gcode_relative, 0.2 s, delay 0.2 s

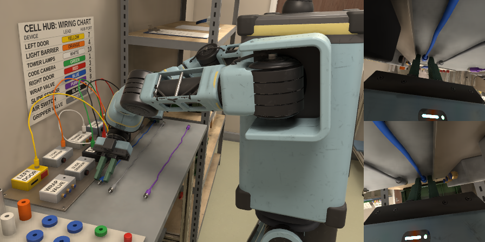R 567 -369 15, 15 -75 -64, 98 20 0, 17. L 471 150 15, -11 76 -64, -99 -15 0, 20. Base. Camera -64 846 546, 35 -86 -36, -91 -40 6

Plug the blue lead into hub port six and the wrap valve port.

T1 G91 G1 X0.0 Y0.0 Z0.0 A0.1 B0.3 C0.0 S0.3
T2 G91 G1 X0.1 Y0.3 Z-0.2 A-0.1 B-0.3 C0.0 S0.3
